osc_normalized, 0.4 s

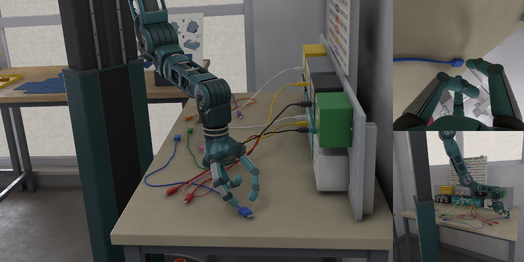R 533 -89 32, 62 -17 -76, 74 -19 64, 38, tips 0 30 107, 23 13 153, -22 13 152. Base. Camera 1246 -815 554, -72 62 -33, 67 74 -7

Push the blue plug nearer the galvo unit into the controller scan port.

[0.006, -0.004, -0.116, 0.000, 0.000, 0.000, 0.49, 0.000, 0.000, 0.000, 0.000, 0.000, 0.000, 0.000, 0.000, 0.000, 0.000, 0.000, 0.000]
